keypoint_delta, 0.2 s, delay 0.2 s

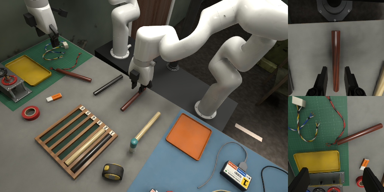R -336 516 671, 0 100 0, 78 0 -62, 89. L 62 623 546, 0 100 0, 81 0 -59, 31. Camera 705, 11 78 62, 99 -14 0

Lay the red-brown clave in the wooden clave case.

R500500500 L496525495511499491489499507
